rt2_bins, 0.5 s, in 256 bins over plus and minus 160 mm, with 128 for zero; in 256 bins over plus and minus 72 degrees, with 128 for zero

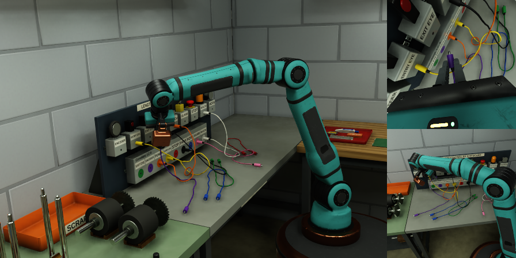R 526 594 214, 39 -33 -86, -63 -78 1, 13. Camera -695 1761 668, 64 -72 -25, -75 -65 -5

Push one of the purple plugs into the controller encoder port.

0 141 108 39 128 127 194 255
